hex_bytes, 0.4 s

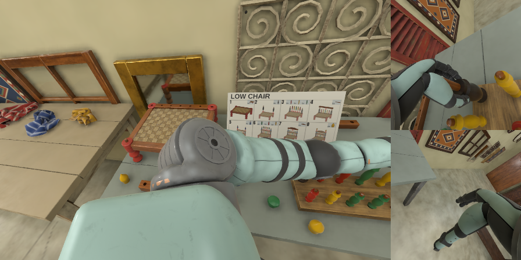R 496 308 -221, -1 100 0, 99 1 15, 81, tips 13 -10 103, 18 89 104, 3 90 105. L 614 508 254, 0 100 0, -91 0 -41, 32, tips 13 -15 105, 20 -60 105, 5 -61 105. Base. Head 81 43. Camera 641, -10 69 72, 99 14 0

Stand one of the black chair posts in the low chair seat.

80080080080080080000080080080080080080080080080080180271E800800800D1D8117397BA7F58777DF7F58817D5800800800800800
